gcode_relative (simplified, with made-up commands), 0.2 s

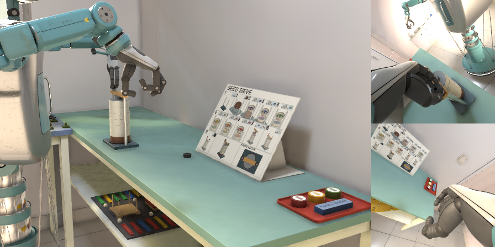R 411 -400 1099, 0 0 -100, 100 0 0, 21, tips 16 21 106, 17 72 107, 6 44 74. L 407 494 1025, 0 0 -100, -10 100 0, 25, tips 15 -27 124, 24 -67 125, 6 -67 125. Base. Camera 251 -1492 1273, 24 95 -21, 97 -24 0

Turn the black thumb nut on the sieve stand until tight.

T1 G91 G1 X0.0 Y0.0 Z0.0 A0.0 B0.0 C0.0 S21.9
T2 G91 G1 X-0.3 Y0.3 Z-0.6 A0.2 B0.1 C-20.9 S10.4
